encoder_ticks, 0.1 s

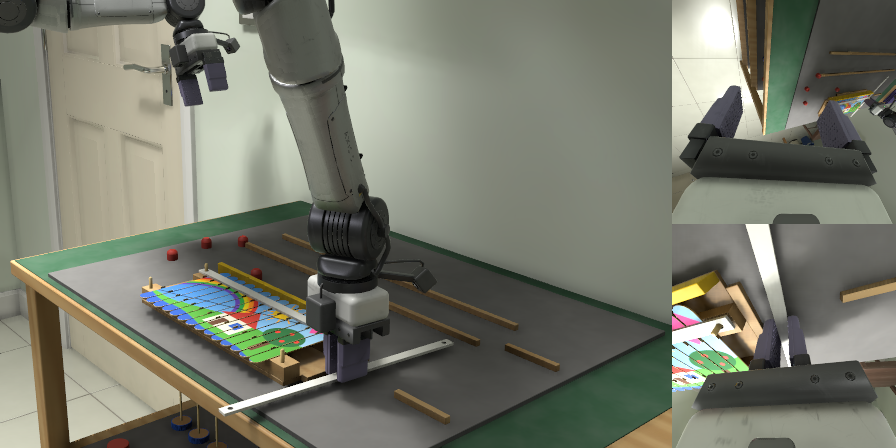R joints -7 59 -61 81 39 -29 29, 147 -472 29, 0 0 -100, 18 -98 0, 13. L joints -33 24 14 123 50 -85 15, 223 330 236, 10 -38 -92, 22 -89 40, 94. Torso joints 657. Base. Camera -268 -1322 492, 41 87 -29, 91 -42 1
1965,2724,1358,2970,2495,1721,2377,13,1667,2322,2204,3442,2616,1085,2223,94,657,0,0,2048

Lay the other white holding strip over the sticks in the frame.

1938,2772,1381,3052,2472,1694,2425,12,1667,2322,2204,3442,2616,1086,2223,94,657,0,0,2048
